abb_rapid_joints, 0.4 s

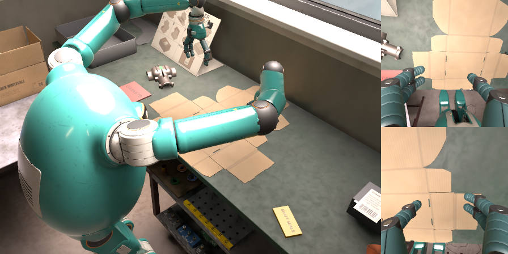R joints 98 51 -81 71 -79 81 -51, 584 -181 114, 0 8 -100, 2 -100 -8, 82, tips 0 -54 146, 12 45 146, -12 45 146. L joints 109 54 -72 77 -75 97 -41, 547 152 259, 0 -7 -100, 1 -100 7, 83, tips 0 54 146, 12 -46 146, -12 -46 146. Torso joints 462. Base. Camera -275 -849 982, 47 60 -64, 79 -62 0
T_ROB_R: MoveAbsJ [98.5,51.2,-81.2,71.5,-79.3,80.9,-51.0], vmax, fine, tool0;
T_ROB_R: g_MoveTo 82.0;
T_ROB_R: Set_thumb [0.0,-54.1,145.8];
T_ROB_R: Set_index [11.5,45.0,146.0];
T_ROB_R: Set_middle [-11.5,45.0,146.0];
T_ROB_L: MoveAbsJ [109.1,53.8,-72.4,77.0,-75.1,96.7,-40.8], vmax, fine, tool0;
T_ROB_L: g_MoveTo 82.7;
T_ROB_L: Set_thumb [0.0,54.0,145.9];
T_ROB_L: Set_index [11.5,-45.8,146.2];
T_ROB_L: Set_middle [-11.5,-45.8,146.2];
Set_torso [461.7];
Set_base [0.0,0.0,0.0];

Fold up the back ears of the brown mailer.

T_ROB_R: MoveAbsJ [96.1,49.8,-80.4,67.6,-78.6,78.8,-54.3], vmax, fine, tool0;
T_ROB_R: g_MoveTo 56.2;
T_ROB_R: Set_thumb [0.0,-40.2,138.8];
T_ROB_R: Set_index [11.5,32.7,131.8];
T_ROB_R: Set_middle [-11.5,32.7,131.8];
T_ROB_L: MoveAbsJ [102.8,55.1,-72.5,78.8,-77.2,90.2,-42.9], vmax, fine, tool0;
T_ROB_L: g_MoveTo 56.9;
T_ROB_L: Set_thumb [0.0,40.5,138.3];
T_ROB_L: Set_index [11.5,-33.2,132.1];
T_ROB_L: Set_middle [-11.5,-33.2,132.1];
